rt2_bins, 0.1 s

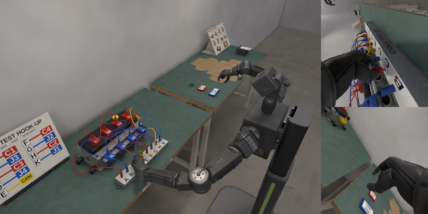R 448 -359 275, 30 -12 -94, 92 29 26, 15, tips 12 20 104, 13 59 105, 5 37 62, -8 34 55, -18 32 50. L 587 487 68, 81 6 -59, -10 99 -4, 0, tips 11 -32 103, 18 -50 105, 5 -38 53, -8 -36 47, -18 -35 43. Base. Camera -88 1165 1137, 47 -66 -58, -81 -58 1

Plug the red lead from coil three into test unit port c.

0 128 129 128 128 128 128 206 128 128 128 128 128 128 128 128 128 128 128 128 128 128 128 128 128 128 128 128 128 255 127 128 128 128 128 128 128 128 128 128 128 128 128 128 128 128 128 128
